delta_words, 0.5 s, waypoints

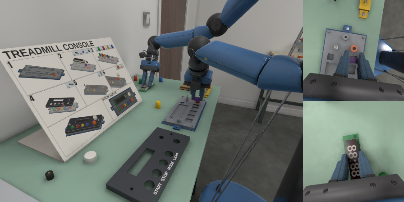R -20 304 896, -17 90 -40, -92 0 39, 27. L 196 278 673, 18 91 38, 90 0 -43, 23. Base. Camera 328, 1 41 91, 100 -2 0

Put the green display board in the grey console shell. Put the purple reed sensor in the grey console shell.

R left 1 down 1 ccw 1 close 6 L down 17 near 1 tipaway 5 ccw 1 tipleft 1 close 7 B500500500
